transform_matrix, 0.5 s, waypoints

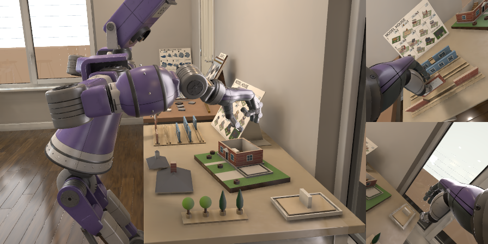R 420 -409 316, 40 14 -91, 85 31 42, 34, tips 15 22 124, 24 71 126, 6 71 126, -10 40 66. L 193 526 122, 0 0 -100, -100 1 0, 4, tips 15 -38 124, 24 -57 125, 6 -56 125, -10 -42 56. Base. Camera 150 -1354 592, 10 96 -27, 99 -11 -2
right matrix: -0.339 0.852 0.399 0.420 0.941 0.307 0.145 -0.409 0.001 0.425 -0.905 0.316; gripper: 0.034; thumb: 0.015 0.022 0.124; index: 0.024 0.071 0.126; middle: 0.006 0.071 0.126; ring: -0.010 0.040 0.066
left matrix: -0.008 -1.000 -0.001 0.193 -1.000 0.008 0.000 0.526 0.000 0.001 -1.000 0.122; gripper: 0.004; thumb: 0.015 -0.038 0.124; index: 0.024 -0.057 0.125; middle: 0.006 -0.056 0.125; ring: -0.010 -0.042 0.056
base: 0.000 0.000 0.000

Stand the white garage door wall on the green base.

right matrix: -0.339 0.852 0.400 0.420 0.941 0.307 0.145 -0.409 0.001 0.425 -0.905 0.316; index: 0.024 0.072 0.126; ring: -0.010 0.040 0.065
left matrix: 0.028 -1.000 0.007 0.330 -1.000 -0.028 -0.009 0.385 0.010 -0.006 -1.000 0.137; gripper: 0.000; thumb: 0.014 -0.047 0.121; index: 0.023 -0.055 0.124; middle: 0.006 -0.050 0.123; ring: -0.010 -0.043 0.055
